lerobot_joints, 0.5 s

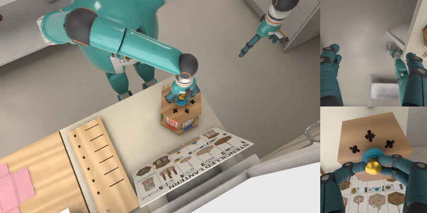R joints 146 19 -126 78 -27 62 150, 444 73 1054, 0 0 -100, 10 99 0, 21, tips 0 -21 130, 12 15 131, -12 17 131. L joints 93 96 -65 97 -73 101 -65, 416 433 1107, 0 0 -100, 0 -100 0, 126, tips 0 75 145, 12 -74 147, -12 -74 147. Torso joints 473. Base. Camera 733 -149 1885, -33 15 -93, 47 88 -3
{"right_j1.pos": 145.7, "right_j2.pos": 18.7, "right_j3.pos": -125.7, "right_j4.pos": 77.9, "right_j5.pos": -26.6, "right_j6.pos": 62.4, "right_j7.pos": 149.7, "right_grip.pos": 16, "right_thumb_x.pos": 0.0, "right_thumb_y.pos": -21.4, "right_thumb_z.pos": 129.8, "right_index_x.pos": 11.5, "right_index_y.pos": 15.4, "right_index_z.pos": 130.7, "right_middle_x.pos": -11.5, "right_middle_y.pos": 17.1, "right_middle_z.pos": 131.1, "left_j1.pos": 92.6, "left_j2.pos": 96.5, "left_j3.pos": -64.8, "left_j4.pos": 97.4, "left_j5.pos": -73.1, "left_j6.pos": 101.3, "left_j7.pos": -65.0, "left_grip.pos": 100, "left_thumb_x.pos": 0.0, "left_thumb_y.pos": 75.1, "left_thumb_z.pos": 145.4, "left_index_x.pos": 11.5, "left_index_y.pos": -74.1, "left_index_z.pos": 146.5, "left_middle_x.pos": -11.5, "left_middle_y.pos": -74.1, "left_middle_z.pos": 146.5, "t1.pos": 473.5, "forward.pos": 0.0, "left.pos": 0.0, "turn_left.pos": 0.0}

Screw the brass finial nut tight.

{"right_j1.pos": 145.7, "right_j2.pos": 18.8, "right_j3.pos": -125.8, "right_j4.pos": 78.0, "right_j5.pos": -26.5, "right_j6.pos": 62.2, "right_j7.pos": 150.2, "right_grip.pos": 22, "right_thumb_x.pos": 0.0, "right_thumb_y.pos": -26.0, "right_thumb_z.pos": 130.1, "right_index_x.pos": 11.5, "right_index_y.pos": 19.6, "right_index_z.pos": 130.8, "right_middle_x.pos": -11.5, "right_middle_y.pos": 21.5, "right_middle_z.pos": 131.3, "left_j1.pos": 92.6, "left_j2.pos": 96.5, "left_j3.pos": -64.8, "left_j4.pos": 97.4, "left_j5.pos": -73.1, "left_j6.pos": 101.3, "left_j7.pos": -65.0, "left_grip.pos": 100, "left_thumb_x.pos": 0.0, "left_thumb_y.pos": 75.2, "left_thumb_z.pos": 145.4, "left_index_x.pos": 11.5, "left_index_y.pos": -74.1, "left_index_z.pos": 146.5, "left_middle_x.pos": -11.5, "left_middle_y.pos": -74.1, "left_middle_z.pos": 146.5, "t1.pos": 473.4, "forward.pos": -0.1, "left.pos": 0.1, "turn_left.pos": 0.0}
